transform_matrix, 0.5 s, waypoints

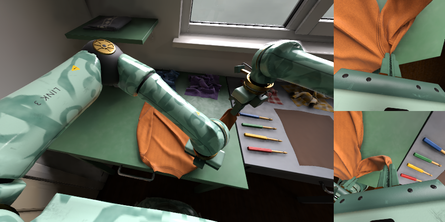R 496 -215 907, 1 0 -100, 57 -82 0, 3. L 322 -100 800, 0 -13 -99, -42 -90 12, 2. Base. Head 8 52. Camera 183 10 1267, 61 8 -79, 14 -99 0
right matrix: 0.823 0.569 0.013 0.496 0.569 -0.823 0.003 -0.215 0.012 0.005 -1.000 0.907; gripper: 0.003
left matrix: 0.908 -0.418 -0.001 0.322 -0.415 -0.901 -0.130 -0.100 0.053 0.119 -0.991 0.800; gripper: 0.002
base: 0.000 0.000 0.000
head: 0.138 0.909

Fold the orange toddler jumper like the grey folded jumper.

right matrix: 0.853 0.522 0.008 0.495 0.521 -0.853 0.030 -0.162 0.022 -0.022 -1.000 0.944; gripper: 0.006
left matrix: 0.949 -0.316 -0.009 0.322 -0.309 -0.920 -0.242 -0.091 0.068 0.233 -0.970 0.809; gripper: 0.000
head: 0.139 0.907
